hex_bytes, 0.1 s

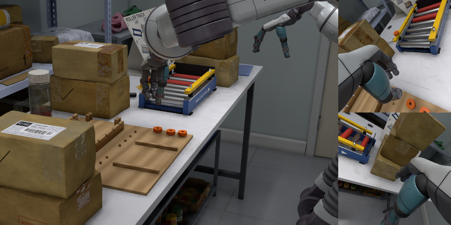R 447 450 2032, 0 100 0, -80 0 60, 119, tips 21 -14 152, 30 130 154, 6 130 155. L -32 496 1516, -1 100 0, 45 0 -89, 36, tips 21 -30 153, 34 -86 155, 9 -87 154. Base. Camera 617, 1 34 94, 100 -3 0

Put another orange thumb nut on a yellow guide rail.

8008008008008008000008008008008008008008008008007CC8A18B0800800800B16800800800800800800800800800800800800
